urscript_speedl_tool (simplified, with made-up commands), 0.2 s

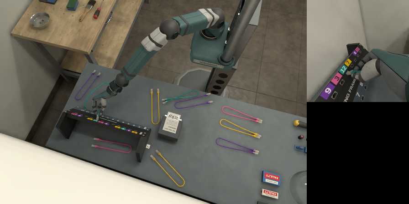R -368 1109 392, -18 57 -80, -97 4 25, 0, tips 15 36 124, 16 58 126, 6 44 69. Base. Camera 2090, -5 93 38, 100 5 0

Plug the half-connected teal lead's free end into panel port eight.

speedl(in_tool([0.014, -0.012, 0.001, 0.04, 0.01, -0.01]), a=5)
rq_move(255)
set_thumb([0.000, 0.000, 0.000])
set_index([0.000, 0.000, 0.000])
set_middle([0.000, 0.000, -0.005])
set_base([0.000, 0.000, 0.00])
